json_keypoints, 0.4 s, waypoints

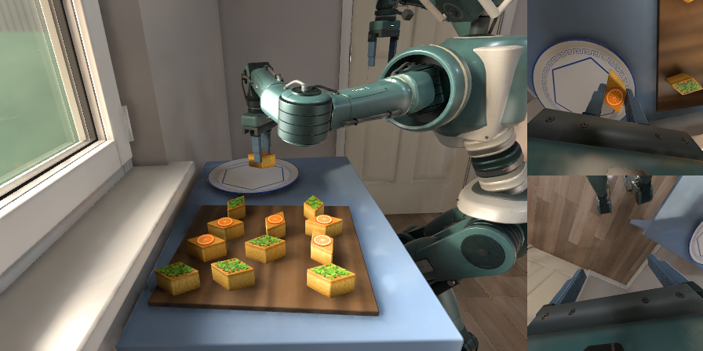R 336 -105 1068, 0 0 -100, 0 100 0, 110. L 360 410 866, 1 0 -100, -33 94 0, 33. Base. Camera -277 930 1163, 71 -58 -40, -65 -76 -5
{"right": {"points": [336.4, -104.9, 1187.7, 336.4, -169.9, 1067.7, 336.4, -39.9, 1067.7]}, "left": {"points": [359.1, 409.9, 985.6, 351.1, 435.3, 865.6, 368.5, 385.0, 865.6]}, "base": [0.0, 0.0, 0.000]}

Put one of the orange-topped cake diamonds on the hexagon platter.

{"right": {"points": [336.5, -105.1, 1187.7, 336.4, -170.0, 1067.6, 336.5, -40.0, 1067.7]}, "left": {"points": [420.2, 342.6, 970.7, 412.4, 367.1, 850.7, 429.2, 318.6, 850.7]}, "base": [0.0, -0.1, 0.000]}
